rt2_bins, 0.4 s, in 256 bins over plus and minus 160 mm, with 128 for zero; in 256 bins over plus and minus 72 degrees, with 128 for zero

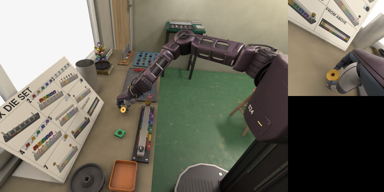R 596 -172 28, 2 5 -100, 94 -33 0, 13, tips 13 21 104, 13 56 105, 6 38 53, -8 34 48, -18 34 43. Camera 444 370 568, 7 -77 -63, -99 -12 3

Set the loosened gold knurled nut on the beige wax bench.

0 125 126 124 170 115 127 255 128 128 128 128 128 128 128 128 128 128 128 128 128 128 128
